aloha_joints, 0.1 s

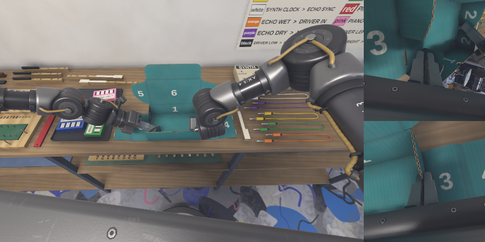R joints 92 -2 -123 108 -66 -46 13, 528 -25 32, 63 9 -77, 14 -99 0, 3. L joints 80 55 -116 116 -15 -1 -45, 462 175 41, 20 -72 -66, -14 -69 71, 5. Torso joints 736. Base. Head 7 55. Camera 122 8 601, 57 7 -82, 12 -99 0
[1.400, 0.968, -2.026, 2.027, -0.266, -0.009, -0.778, 0.05, 1.607, -0.037, -2.152, 1.882, -1.146, -0.810, 0.229, 0.02, 0.736, 0.000, 0.000, 0.000, 0.120, 0.959]

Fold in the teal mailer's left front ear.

[1.376, 1.095, -2.011, 1.985, -0.237, 0.122, -0.769, 0.07, 1.605, -0.035, -2.154, 1.878, -1.141, -0.810, 0.224, 0.00, 0.736, 0.000, 0.000, 0.000, 0.119, 0.959]
